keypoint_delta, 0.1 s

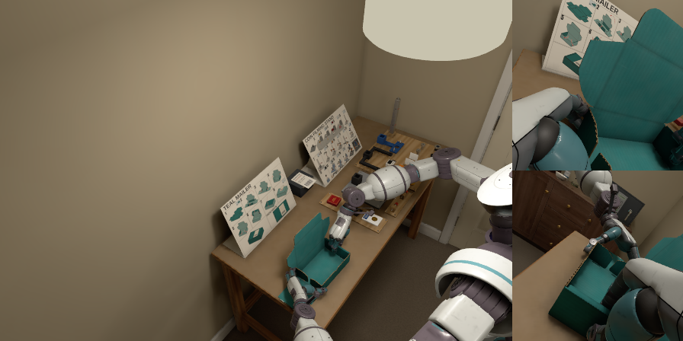R 254 1464 1077, -9 99 -10, -66 -14 -73, 0, tips 23 52 152, 24 77 154, 9 56 78. L 115 1471 920, 58 53 62, 73 1 -68, 119, tips 21 18 149, 29 -141 145, 6 -137 150. Base. Camera 1493, -5 66 75, 100 8 0

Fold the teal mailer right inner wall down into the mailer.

R488504486520500523520505523t501505498i500496499m500500501 L501500501499500499500500499t501494502i501503501m500505501 B500500500
